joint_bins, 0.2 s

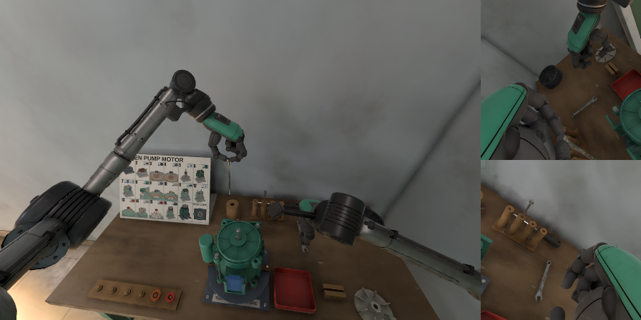R joints 43 50 -59 133 27 -93 71, 398 -124 263, 0 -1 -100, 100 -9 0, 12, tips 17 28 106, 17 66 108, 6 43 74, -10 40 66, -21 39 60. L joints 63 26 -36 85 85 -99 -44, 496 85 409, 1 -1 -100, 2 100 0, 2, tips 18 -34 106, 19 -56 108, 6 -45 63, -10 -43 56, -22 -41 51. Torso joints 375. Base. Camera 98 10 692, 82 9 -57, 11 -99 0

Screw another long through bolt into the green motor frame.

128 128 128 128 128 128 128 33 128 128 128 128 128 128 128 128 128 128 128 128 128 128 128 123 134 130 140 143 117 113 1 128 128 128 128 128 128 128 128 128 128 128 128 128 128 128 128 128 128 128
